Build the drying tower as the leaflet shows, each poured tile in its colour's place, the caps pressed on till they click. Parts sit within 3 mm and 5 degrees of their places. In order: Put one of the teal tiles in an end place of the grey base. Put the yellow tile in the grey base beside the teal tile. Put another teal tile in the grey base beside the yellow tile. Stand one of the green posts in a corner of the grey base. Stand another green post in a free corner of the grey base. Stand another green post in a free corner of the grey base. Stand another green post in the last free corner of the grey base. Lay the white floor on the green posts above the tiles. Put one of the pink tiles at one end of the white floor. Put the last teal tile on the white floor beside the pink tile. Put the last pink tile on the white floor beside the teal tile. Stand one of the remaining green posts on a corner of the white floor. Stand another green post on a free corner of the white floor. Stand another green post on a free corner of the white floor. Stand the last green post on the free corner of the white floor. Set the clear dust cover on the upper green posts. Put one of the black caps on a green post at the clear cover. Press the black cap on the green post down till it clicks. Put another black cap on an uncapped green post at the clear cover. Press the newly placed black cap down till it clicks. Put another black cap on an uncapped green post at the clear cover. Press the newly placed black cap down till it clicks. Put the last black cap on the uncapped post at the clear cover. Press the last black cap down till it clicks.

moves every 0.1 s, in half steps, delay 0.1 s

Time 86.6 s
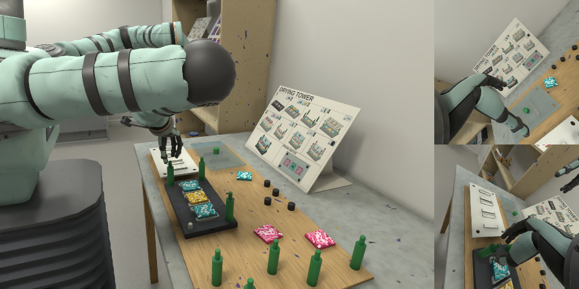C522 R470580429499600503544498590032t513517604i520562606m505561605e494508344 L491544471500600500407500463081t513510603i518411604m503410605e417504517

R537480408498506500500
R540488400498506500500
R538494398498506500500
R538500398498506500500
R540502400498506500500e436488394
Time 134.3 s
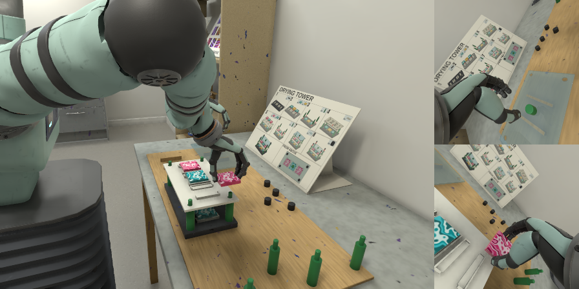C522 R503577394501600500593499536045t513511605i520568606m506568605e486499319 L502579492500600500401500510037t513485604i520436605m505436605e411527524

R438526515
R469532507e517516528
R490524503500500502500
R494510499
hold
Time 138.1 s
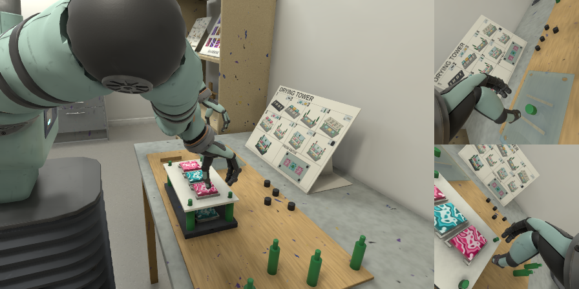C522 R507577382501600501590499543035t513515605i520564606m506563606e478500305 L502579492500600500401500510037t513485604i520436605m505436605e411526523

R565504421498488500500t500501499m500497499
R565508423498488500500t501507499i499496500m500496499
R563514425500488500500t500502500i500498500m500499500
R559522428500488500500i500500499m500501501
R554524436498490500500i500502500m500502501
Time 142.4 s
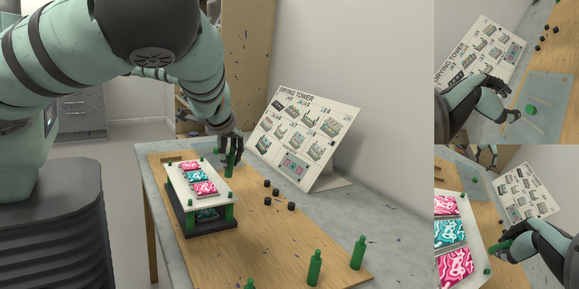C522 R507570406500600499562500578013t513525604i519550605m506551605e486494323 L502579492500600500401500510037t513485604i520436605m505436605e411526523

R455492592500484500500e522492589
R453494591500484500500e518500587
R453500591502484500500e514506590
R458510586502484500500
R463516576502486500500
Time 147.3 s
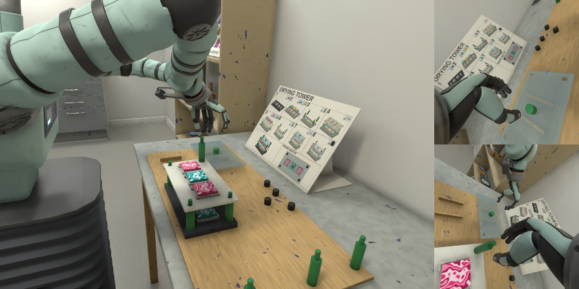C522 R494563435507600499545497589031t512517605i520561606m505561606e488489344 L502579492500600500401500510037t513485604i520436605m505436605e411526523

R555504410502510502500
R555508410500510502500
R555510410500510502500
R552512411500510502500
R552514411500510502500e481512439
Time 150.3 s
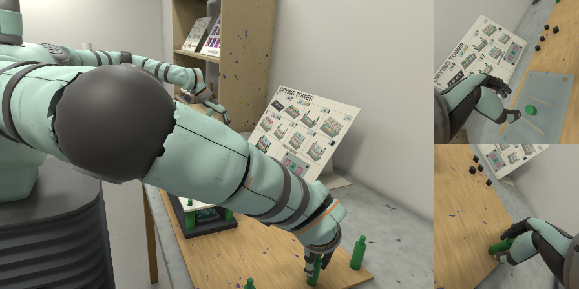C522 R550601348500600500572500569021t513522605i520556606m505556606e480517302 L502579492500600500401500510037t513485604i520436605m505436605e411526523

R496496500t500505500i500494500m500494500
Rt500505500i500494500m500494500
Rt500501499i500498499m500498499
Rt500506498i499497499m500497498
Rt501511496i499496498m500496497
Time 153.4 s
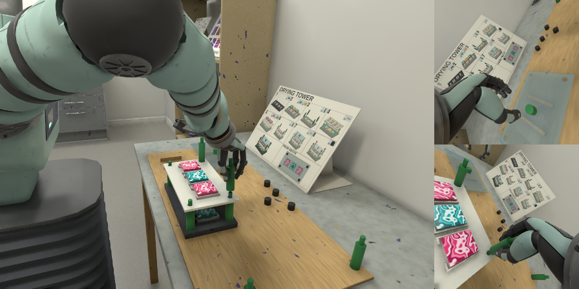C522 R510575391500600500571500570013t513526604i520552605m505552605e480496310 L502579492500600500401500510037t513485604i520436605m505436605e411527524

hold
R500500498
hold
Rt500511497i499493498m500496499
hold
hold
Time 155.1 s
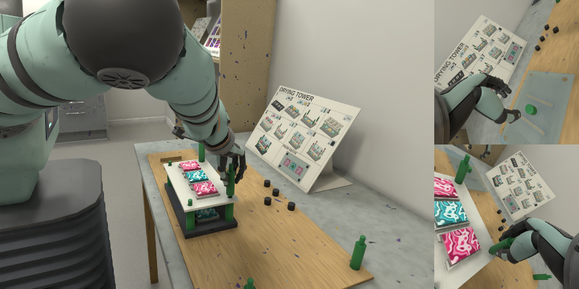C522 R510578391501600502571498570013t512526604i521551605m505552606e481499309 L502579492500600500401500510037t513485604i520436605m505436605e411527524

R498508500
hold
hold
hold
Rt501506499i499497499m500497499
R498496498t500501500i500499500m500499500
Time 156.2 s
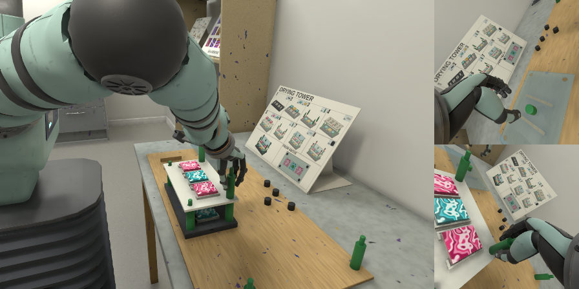C522 R510579391501600502571498570020t512523605i521555606m505556606e481500309 L502579492500600500401500510037t513485604i520436605m505436605e411527524

R496460500t501494500
R498440500i499505500
R498428496
R498442480502502500500
R501464458500504500500
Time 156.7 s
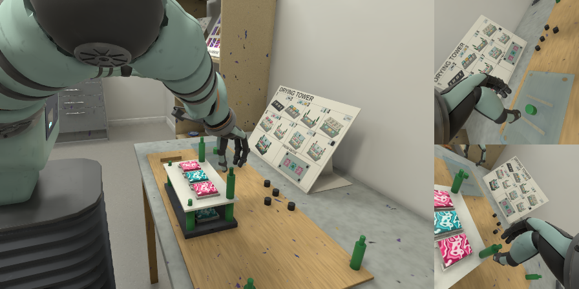C522 R510564388501600503572497569031t513517605i520561606m505561606e475493305 L502579492500600500401500510037t513485604i520436605m505436605e411527524

R506488430500506500500
R508506408500508500500
R507518400498508502500
R505526400498508502500
R507530402498510500500
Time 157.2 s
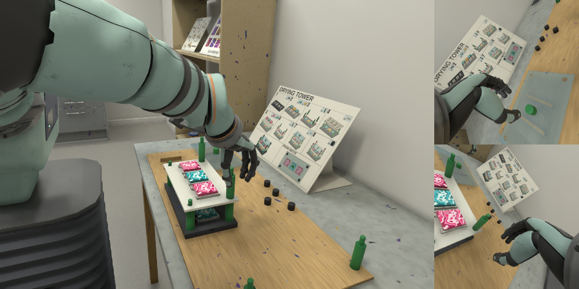C522 R513567365501600502576498564031t513517605i520561606m505561606e460499288 L502579492500600500401500510037t513485604i520436605m505436605e411527524

R507536404498510500500
R507540404498508502500
R507540406498508502500
R506542412498508500500
R505544422498508500500
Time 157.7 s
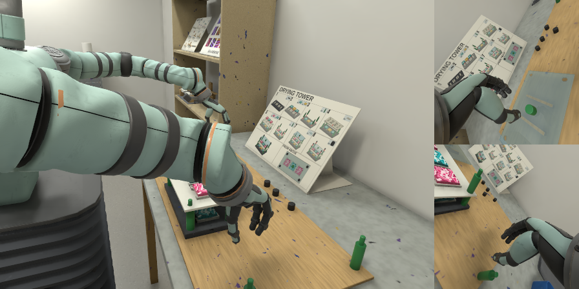C522 R515579339500600501582499558031t513517605i520561606m505561606e447504279 L502579492500600500401500510037t513485604i520436605m505436605e411527524

R504538450
R501530476
R499514492
R498502498
hold
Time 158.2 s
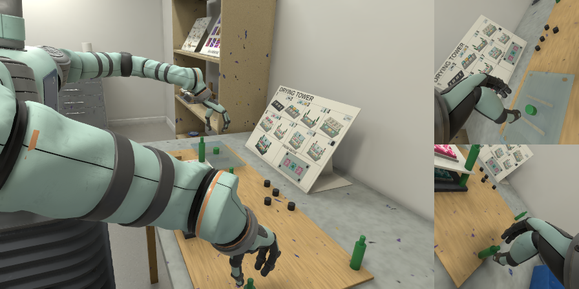C522 R516587331500600500583500556031t513517605i520561606m505561606e447504279 L502579492500600500401500510037t513485604i520436605m505436605e411527524

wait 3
R498494502
hold
R498496502
hold
hold
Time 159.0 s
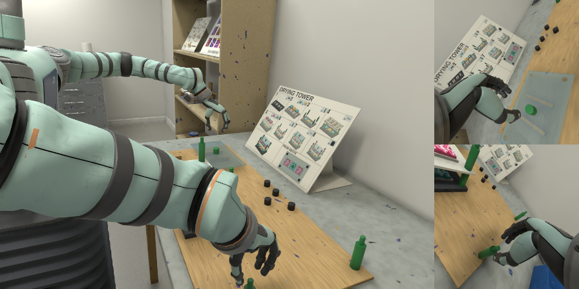C522 R516586331500600500583500556031t513517605i520561606m505561606e447504279 L502579492500600500401500510037t513485604i520436605m505436605e411527524

R498526500
R500552500
R500558502
R498550500t500504500i500496500m500496500
R496530500t500506500i500494500m500494500
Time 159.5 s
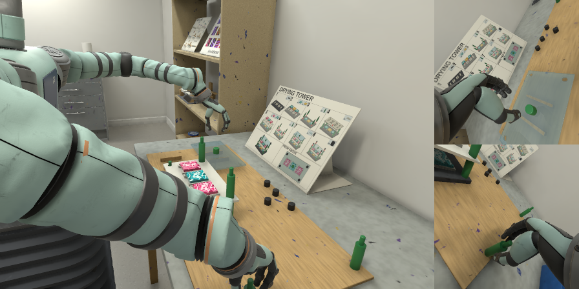C522 R516599331500600500583500556030t513518605i520561606m505561606e455505283 L502579492500600500401500510037t513485604i520436605m505436605e411527524

R496510502t500506500i500494500m500494500
R498500502t500506500i500494500m500494500
Rt500505500i500494500m500494500
Rt500505500i500494500m500494500
Rt500500499m500498499
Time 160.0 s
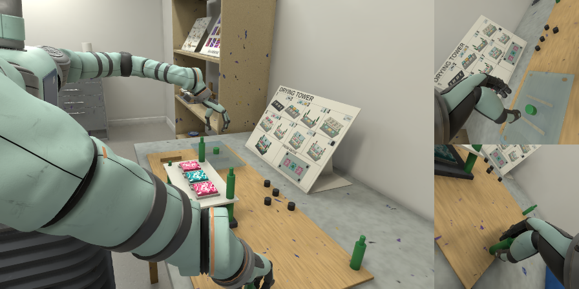C522 R516601331500600500583500556015t513524605i520552606m505552606e457506283 L502579492500600500401500510037t513485604i520436605m505436605e411527524

Rt500506498i500497499m500497498
Rt501511497i499497498m500496498
R498494500t501513497i499497498m500496498
R496478504t501511497i499496498
R490462513m500495498
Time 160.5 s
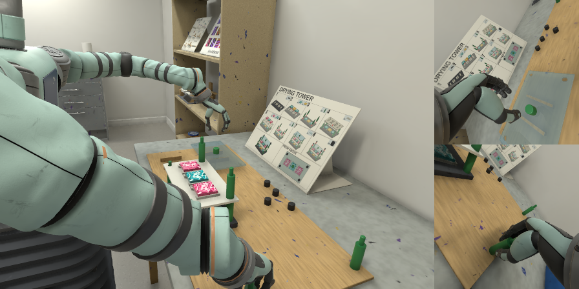C522 R516599332500600500583500556014t513526605i520552605m505552606e455505283 L502579492500600500401500510037t513485604i520436605m505436605e411527524

R480446536500496502500
R471438559500490502500i499494499
R463440576500488500500t501511497
R458446586500488500500m500494498
R456454588500486500500i499494498
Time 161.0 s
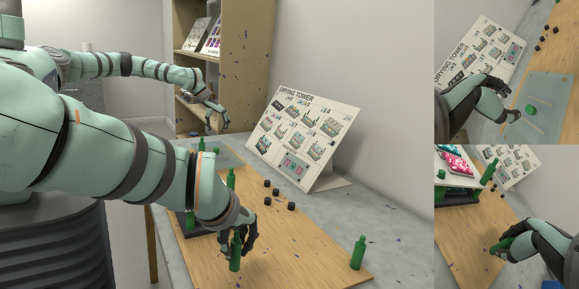C522 R508584348500600500578500563013t513526604i520552606m505552606e452503282 L502579492500600500401500510037t513485604i520436605m505436605e411527524

R456460590500486500500
R456462590500486500500
R455464592500486500500
R455468594502486500500
R453470593502486500500
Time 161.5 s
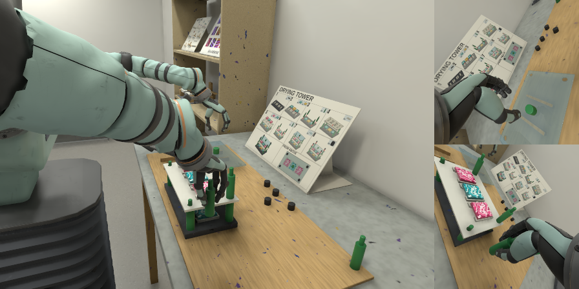C522 R496575373500600499569500573013t513526605i520551606m505552606e464501290 L502579492500600500401500510037t513485604i520436605m505436605e411527524

R453474593500486502500e568482570
R453476593500486500500e567478582
R453478593502486500500e562480592
R453480593502486500500e555482597
R453482595502486500500
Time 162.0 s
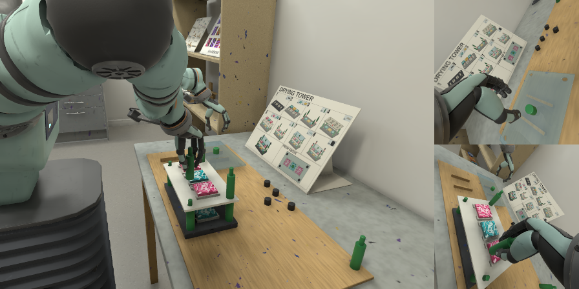C522 R483569400500600499559501581013t513526605i520551606m505552606e482495313 L502579492500600500401500510037t513485604i520436605m505436605e411527524

R453488595502486500500
R453492593502486500500
R453500593502486500500
R456512588502486500500
R463524576502488500500e511518596
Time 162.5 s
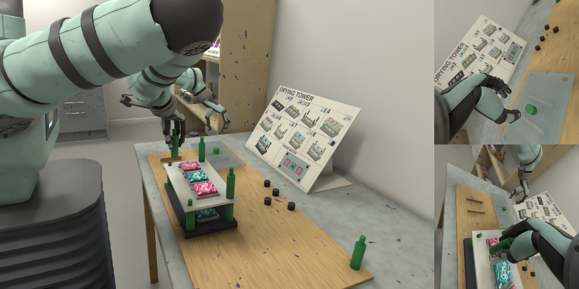C522 R470570428500600499546501589013t513526605i520551606m505552606e490494344 L502579492500600500401500510037t513485604i520436605m505436605e411527524

R476532548502492500500e509526565
R490530519
R498518502
hold
hold
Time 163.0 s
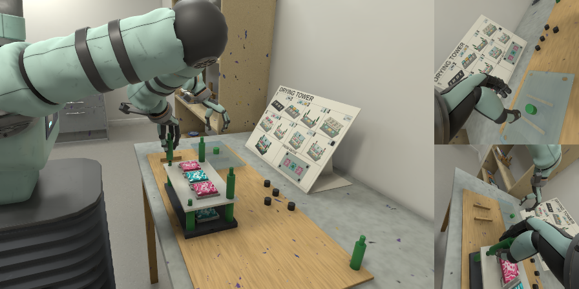C522 R468575433500600500544500590013t513526605i520551606m505552606e492499354 L502579492500600500401500510037t513485604i520436605m505436605e411527524

R498498498
hold
hold
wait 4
R498498496
hold
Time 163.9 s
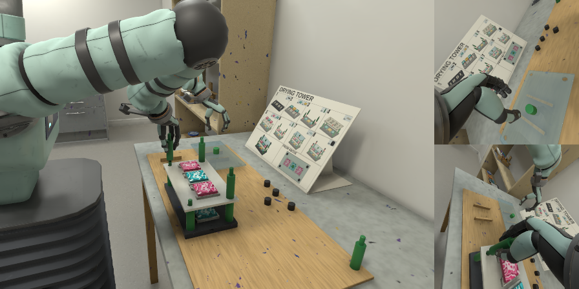C522 R468575433500600500544500590013t513526605i520551606m505552606e492499353 L502579492500600500401500510037t513485604i520436605m505436605e411527524

hold
hold
R498498496502498498500
R497500492504498496500
R497504492504498496500
R496506496
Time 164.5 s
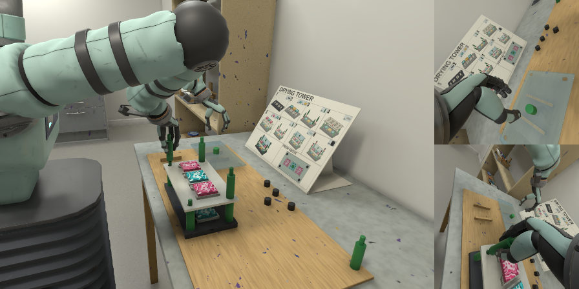C522 R468576432501600502543497590013t513526605i520551606m505552606e492501352 L502579492500600500401500510037t513485604i520436605m505436605e411527524

R496508498502500500500
R498508500
R498496498
R498496498
hold
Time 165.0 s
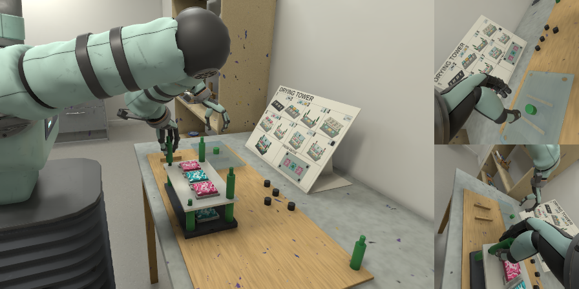C522 R467577432501600503543496590013t513526605i520551605m505552606e493502352 L502579492500600500401500510037t513485604i520436605m505436605e411527524

hold
hold
hold
R498492498
R500488498
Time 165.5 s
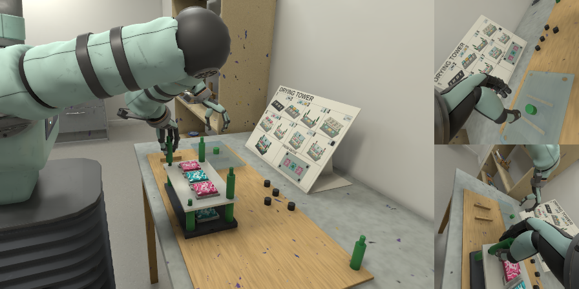C522 R467577432501600503543497590013t513526605i520551605m505552606e492502352 L502579492500600500401500510037t513485604i520436605m505436605e411527524

hold
hold
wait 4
R498498500498500500500
R498500504496502500500
R498502504496502500500
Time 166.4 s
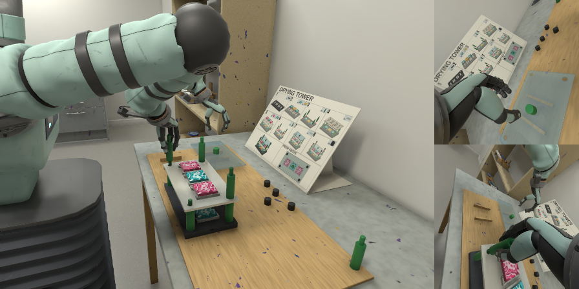C522 R467576432501600502543498590013t513526605i520551605m505552606e492500353 L502579492500600500401500510037t513485604i520436605m505436605e411527524

R498506500
R498508498
R498508498
R498508498
R498508498
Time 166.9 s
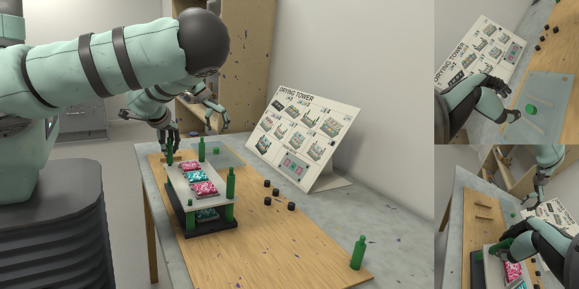C522 R468579433501600501544499590013t513526605i520551605m505552606e493503354 L502579492500600500401500510037t513485604i520436605m505436605e411527524

R498508498
R498504498
hold
hold
Rt501506499i500497499m500497499
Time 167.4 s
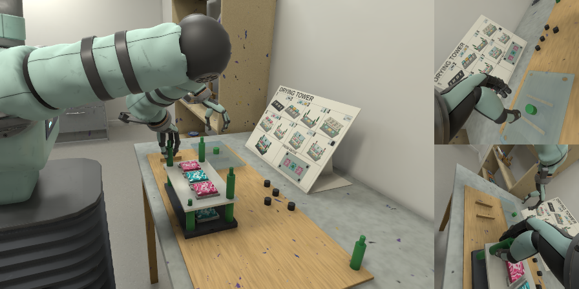C522 R467580432501600501544499590013t513526605i520551605m505552606e493504354 L502579492500600500401500510037t513485604i520436605m505436605e411527524

R498496498t500501500i500499500m500499500
Rt500499500i500501500m500501500
R498496498t500499500i500502500m500502500
Rt500498500i500503500m500503500
R498492498t500498500i500503500m500503500
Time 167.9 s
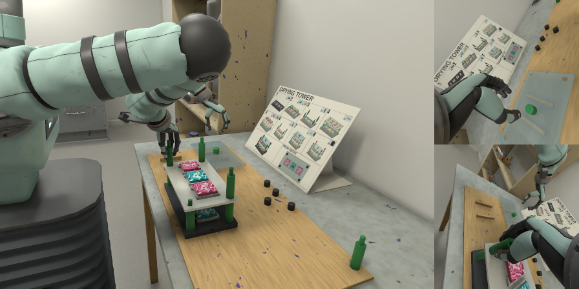C522 R467580432501600501544499590019t513523605i520554606m505554606e493504354 L502579492500600500401500510037t513485604i520436605m505436605e411527524

R498476498t500493500i500508500m500508500
R500458498t500495500
R507440493498502500500m500505499
R520428482498504500500
R544436465500508500500
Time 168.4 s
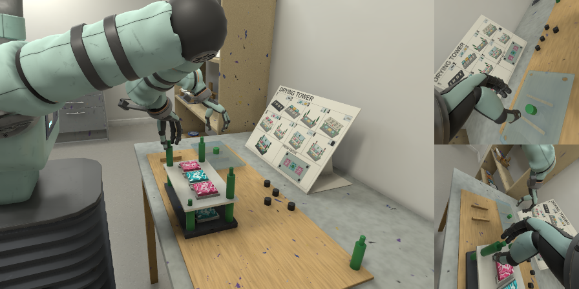C522 R471566430502600500546499589031t513518605i520561606m505561605e490493349 L502579492500600500401500510037t513485604i520436605m505436605e411527524

R566454449500512500500
R581472441500516500500e485488418
R587486440500516500500
R585496439500516500500
R583502439500518500500
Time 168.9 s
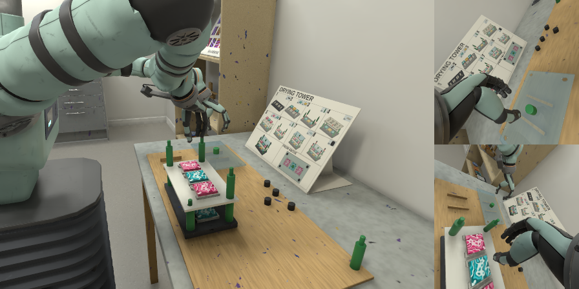C522 R492561416501600500557499582031t513518605i520561606m505562605e486491327 L502579492500600500401500510037t513485604i520436605m505436605e411527524

R583504439500518500500
R585506439498516500500
R585512439498516500500
R583514439500516498500
R583514439500516498500
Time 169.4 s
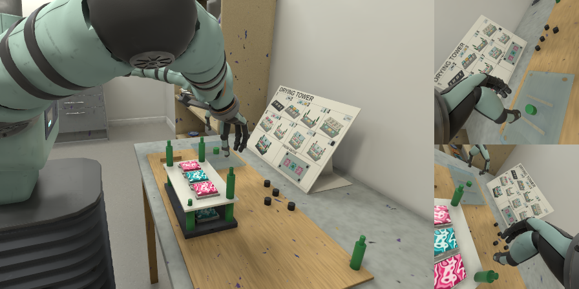C522 R516564399500600500569500572031t513518605i520561606m505562605e482496313 L502579492500600500401500510037t513485604i520436605m505436605e411527524

R583516439500516500500e497512488
R583518441500516500500
R583518443498516498500
R583522441498516498500
R581524441500518498500
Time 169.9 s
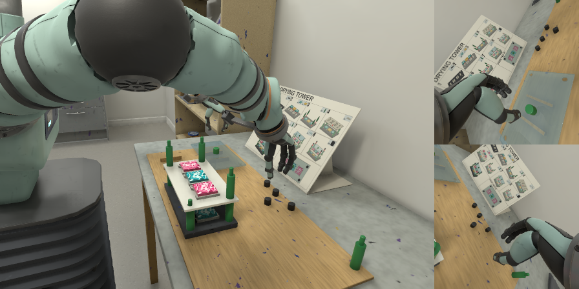C522 R543571381500600500580500560031t513518605i520561606m505562605e482501311 L502579492500600500401500510037t513485604i520436605m505436605e411527524

R581524443500518500500
R583524443500516500500
R581526443498514498500
R581530445498516498500
R576532448500516498500
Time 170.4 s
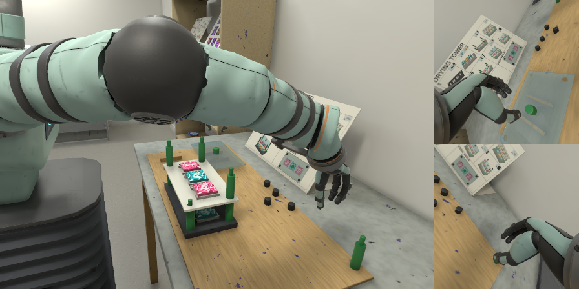C522 R564579366500600499588501548031t513518605i520561606m505562605e487510314 L502579492500600500401500510037t513485604i520436605m505436605e411527524

R568532453500514498500
R546530469500510498500
R524524485
R507512495
R498502500
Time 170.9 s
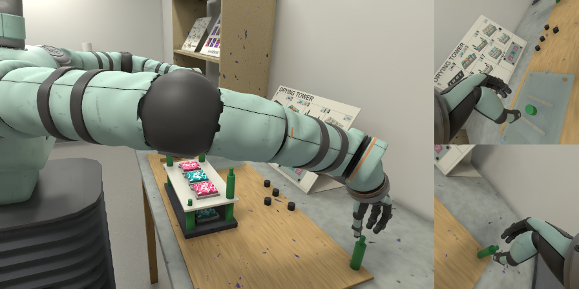C522 R576586358500600500591500541031t513518605i520561606m505562605e490520320 L502579492500600500401500510037t513485604i520436605m505436605e411527524

hold
hold
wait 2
R496496504
R495494506
hold
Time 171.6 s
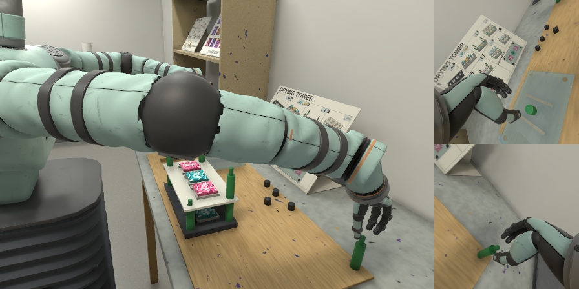C522 R575586359500600500591500542031t513518605i520561606m505562605e490519320 L502579492500600500401500510037t513485604i520436605m505436605e411527524

hold
hold
R496526500500502500500e505514513
R496554500e512532521
R498560498e510542521
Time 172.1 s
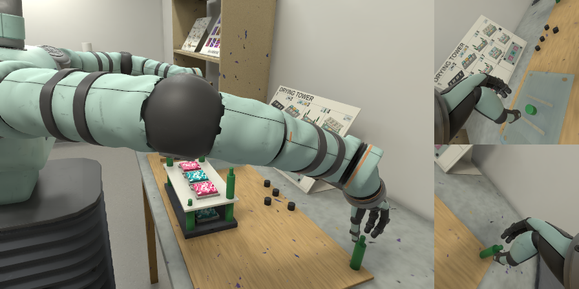C522 R575593359500600500591500541031t513518605i520561606m505562605e491522322 L502579492500600500401500510037t513485604i520436605m505436605e411527524

R498550498500500500500t500505499i500496499m500498500
R496530500t500508499i500494499m500495500
R496510500t500507500i500495500
Rt500504500i500496500m500495500
Rt500503500i500496500m500495500
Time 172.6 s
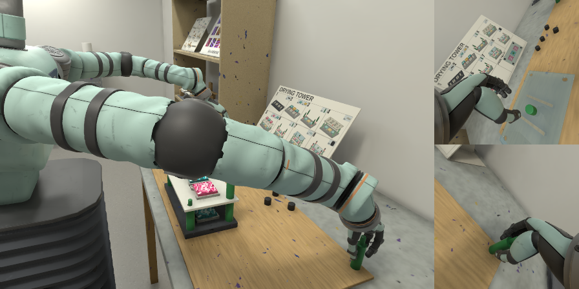C522 R576601358500600500591500541019t513525605i520556605m505557605e491528323 L502579492500600500401500510037t513485604i520436605m505436605e411527524

Rt500504500i500495500m500495500
Ri499498500m500495500
Rt500499500i499501500m500495500
Rt501504498i499498499m500499499
Rt501508498i499495499m500498499
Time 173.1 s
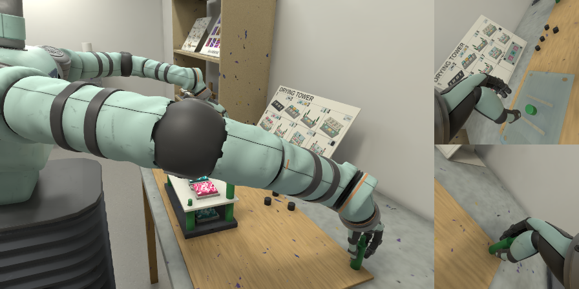C522 R576601358500600500591500541016t513525605i520554605m505552606e492528324 L502579492500600500401500510037t513485604i520436605m505436605e411527524

Rt501510497
R496498500m500498499
Rt500508498m500497499
Rm500497498
hold
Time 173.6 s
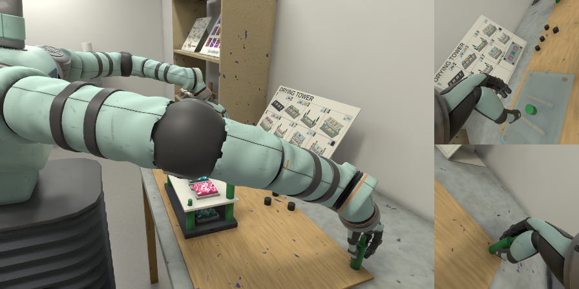C522 R575601358500600500591500541014t512526604i520553606m505552605e491528323 L502579492500600500401500510037t513485604i520436605m505436605e411527524

Rt501509498
hold
R492488501
R486472502500498500500t501510497i499495498m500496499
R469456507500492500500i499494498
R440446515500484500500
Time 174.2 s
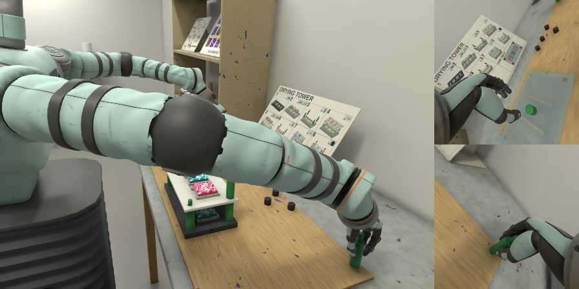C522 R574597359500600500591500542014t512527604i520553605m506553605e490522320 L502579492500600500401500510037t513485604i520436605m505436605e411527524

R417444523500476500500t501510497
R406448526500474500500
R403454525502474502500e467454454
R400458527502472502500
R398462527500472502500
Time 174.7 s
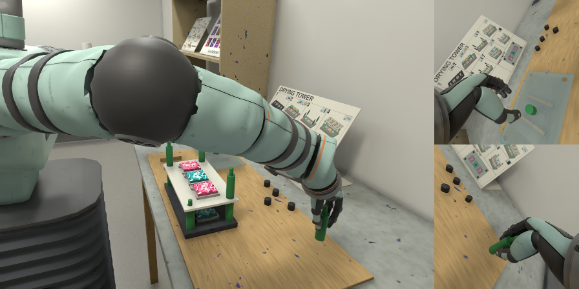C522 R551584365501600500579500561014t512527604i520553605m506553605e481508305 L502579492500600500401500510037t513485604i520436605m505436605e411527524

R398464527500472502500
R396466528500470502500
R396468528500470502500
R398472529502470502500
R396474528502470502500
